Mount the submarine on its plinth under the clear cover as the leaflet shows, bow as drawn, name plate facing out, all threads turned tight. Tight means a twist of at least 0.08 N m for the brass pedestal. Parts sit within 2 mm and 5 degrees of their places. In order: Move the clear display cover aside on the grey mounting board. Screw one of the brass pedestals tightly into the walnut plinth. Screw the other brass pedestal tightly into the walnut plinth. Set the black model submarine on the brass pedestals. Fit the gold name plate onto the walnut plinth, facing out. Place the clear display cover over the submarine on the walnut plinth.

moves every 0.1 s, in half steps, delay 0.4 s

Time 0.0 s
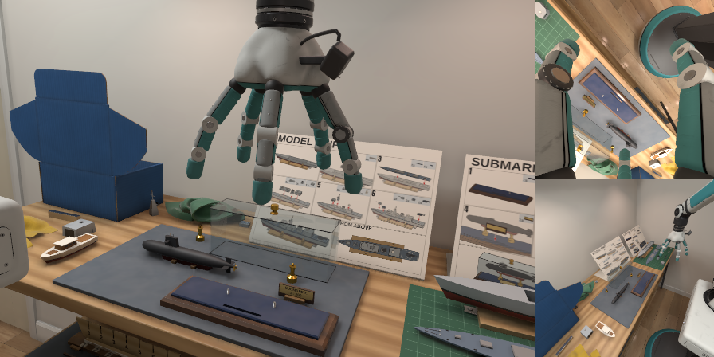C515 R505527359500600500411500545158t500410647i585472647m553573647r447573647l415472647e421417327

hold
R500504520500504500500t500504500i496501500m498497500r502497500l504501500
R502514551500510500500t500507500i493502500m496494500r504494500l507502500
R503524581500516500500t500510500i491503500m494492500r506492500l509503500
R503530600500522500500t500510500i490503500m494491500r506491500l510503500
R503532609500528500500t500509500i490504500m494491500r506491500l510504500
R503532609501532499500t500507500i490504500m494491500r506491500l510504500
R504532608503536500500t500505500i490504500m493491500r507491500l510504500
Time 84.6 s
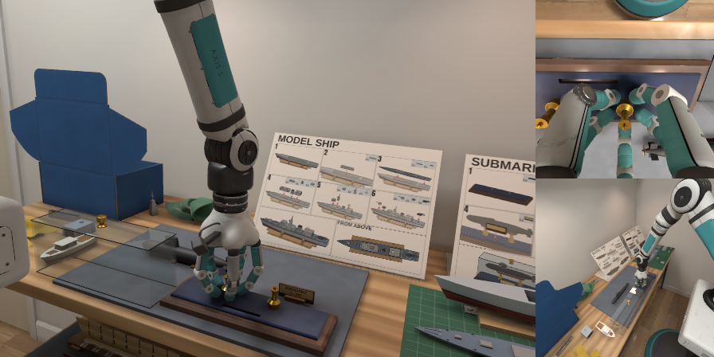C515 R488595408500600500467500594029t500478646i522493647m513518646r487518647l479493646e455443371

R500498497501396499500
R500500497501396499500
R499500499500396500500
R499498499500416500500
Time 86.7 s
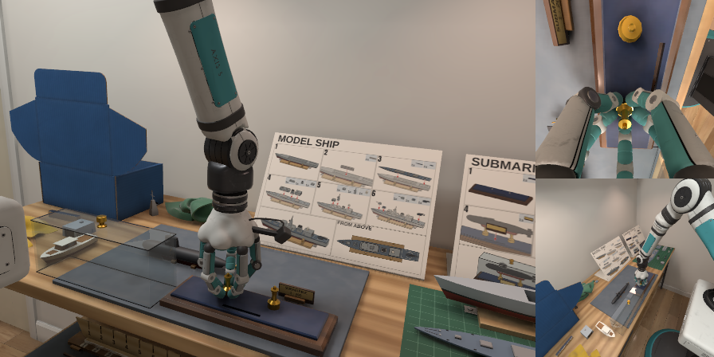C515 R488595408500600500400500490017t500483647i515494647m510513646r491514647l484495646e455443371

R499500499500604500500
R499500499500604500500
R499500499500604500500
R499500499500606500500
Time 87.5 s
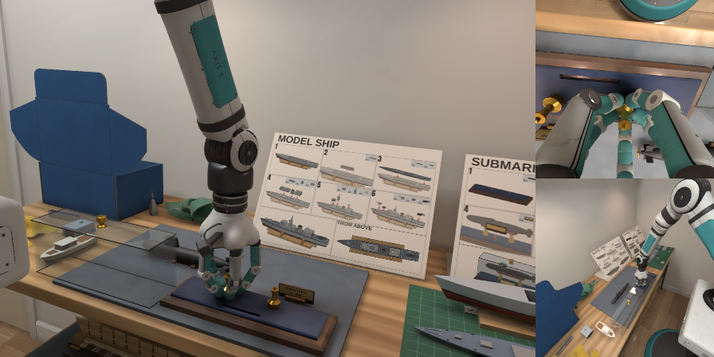C515 R488595408500600500477500597016t500484646i515495646m509513646r491513646l485495646e455444371

R500500497500604500500
R499500499500604500500
R500498500501604499500
R501498499501604499500
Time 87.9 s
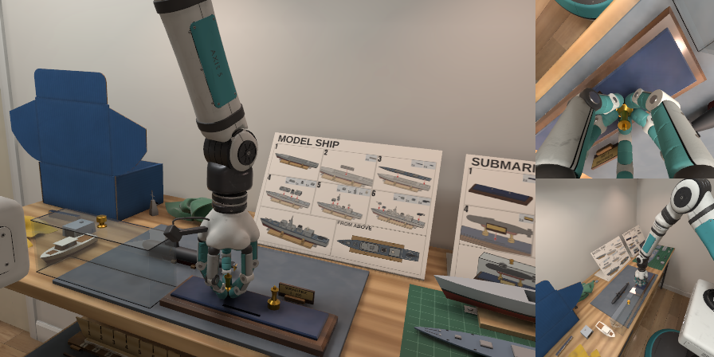C515 R488595408500600500560500580016t500484646i514495646m509513646r491513646l485495646e455444371

R501498499501604499500
R501498499500606500500i488505493m495489494l510502494
R499500499500606500500
R500498497501604499500
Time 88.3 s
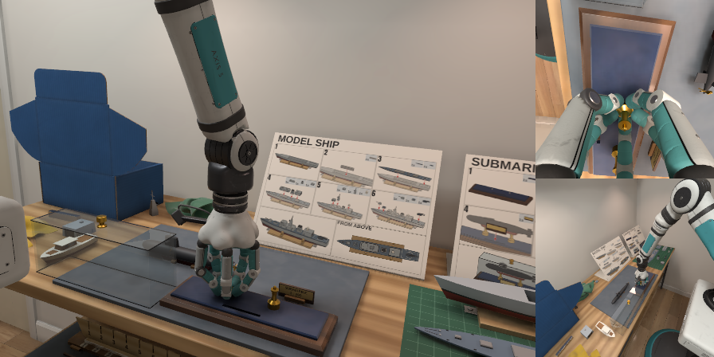C515 R488595408500600500599500516016t500484646i515496646m509514646r491513646l485495646e455444371

R500498497501604499500
R500498497500604500500
R500498497500604500500
R499498499500604500500
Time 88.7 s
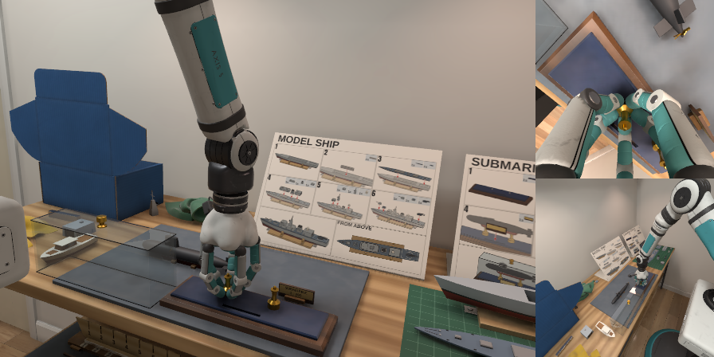C515 R488595409500600500587500450016t500484646i515496646m509514646r491513646l485495645e455444371

R499498499500586500500
R500498497500546500500
Rm494488493l509503495
hold
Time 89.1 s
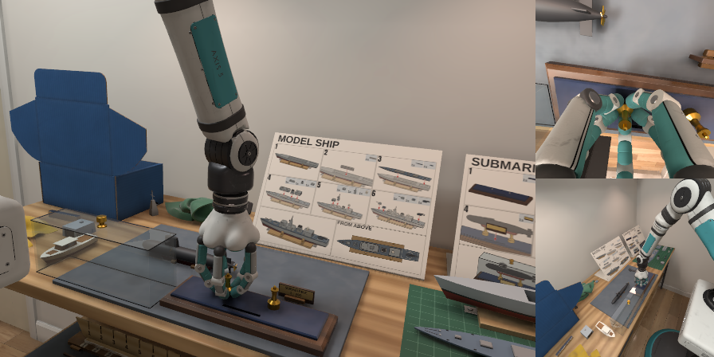C515 R488595409500600500518500402016t500484646i515496646m509514646r491513646l485495645e455443371

hold
hold
hold
hold
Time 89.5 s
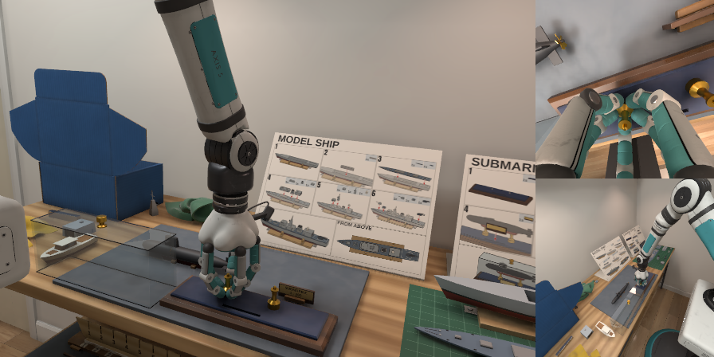C515 R488595409500600501488501401016t500484646i515496646m509514646r491513646l485495645e455443371

hold
Rt500505497i493503496m497493496r504493496l505502497
R500498497500498500500t500501500i499500500m500499500r500499500l501500500
Rt500499500i501500500m500501500r500501500l499500500
R500498497500492500500i501500500m501501500r500501500
R500498497500456500500t500499499r500501499l499500499
R500498497500418500500i501500499m501501499r499501499
R500498497500400500500t500496500i504498500m503503500r497503500l496499500
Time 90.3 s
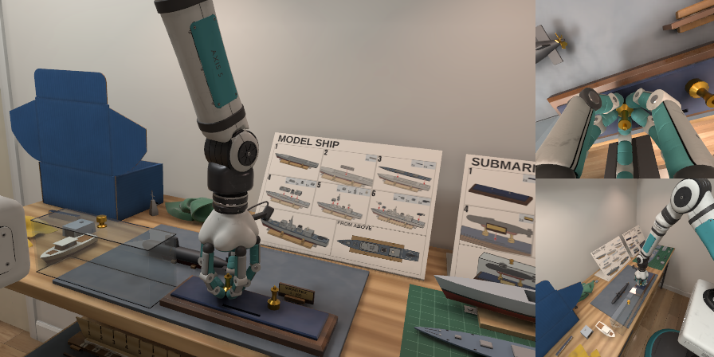C515 R488595408500600501490501401019t500483647i516495647m510515646r490514647l484495646e455443371

R500498497500396500500t500496500i505498499l496499500
R499498499500396500500m502502500r498502500l497499500
R500498500500396500500t500498500i502499500m501501500r499501500l499500500
R500498500500396500500r499501500
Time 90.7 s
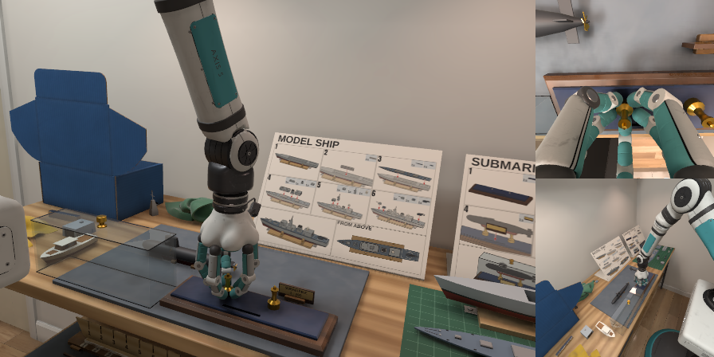C515 R488595408500600500539500408022t500481646i518495646m511516646r489515646l482494645e455443371

R500498497501396499500m501501501l499500501
R500498497501396499500
R500498497500396500500
R499498499500396500500
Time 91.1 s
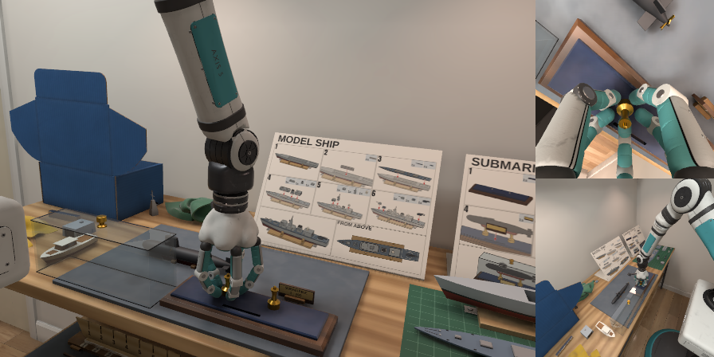C515 R488595408500600500592500461028t500477646i522493646m513518646r487518646l479493645e455443371

R499498499500396500500
R500498500500396500500
R501498499500396500500
R500500497500396500500
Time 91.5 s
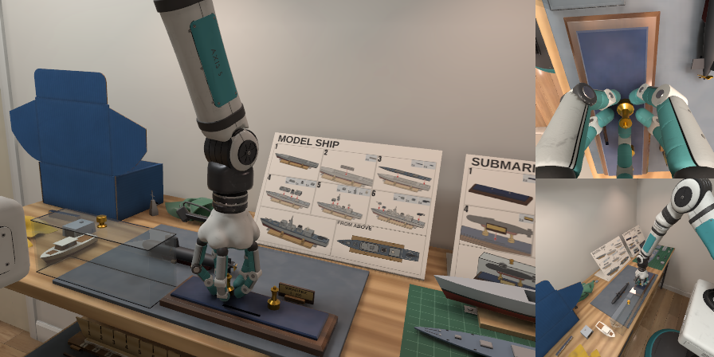C515 R488595408500600500593500536030t500477646i522493646m513519647r487518646l478493646e455443371

R500498497500396500500
R499498499500396500500
R500498500500396500500
R499498499500396500500
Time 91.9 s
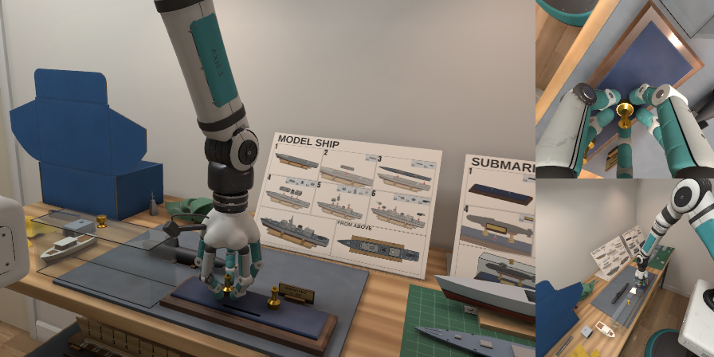C515 R488595408500600500542500591030t500477646i522493646m513519647r487518646l478493646e455443371

R500498497501396499500
R500498497501396499500
R500500497500396500500
R499500499500396500500
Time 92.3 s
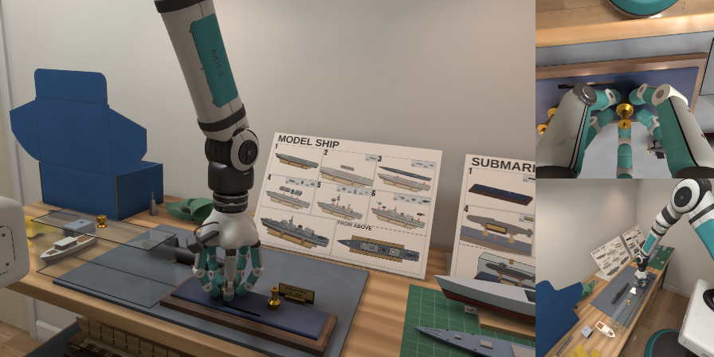C515 R488595408500600500476500597030t500477646i522493646m513519647r487518646l478493646e455443371

R500498500500398500500
R500498497500396500500
R500498497500396500500
R500498497500396500500
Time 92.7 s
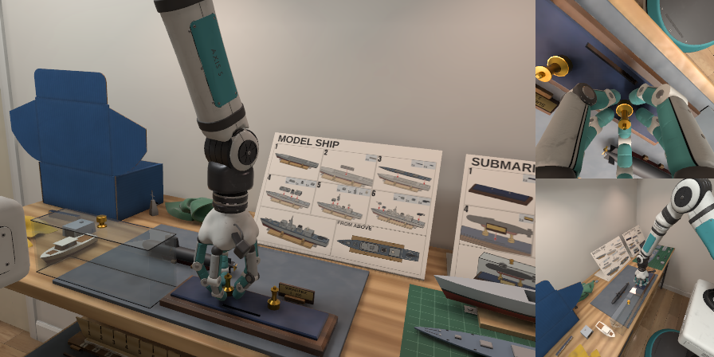C515 R488595408500600500410500544030t500477646i522493646m513519647r487518646l478493646e455443371

R500498500501416499500
R500498500501456499500
hold
hold
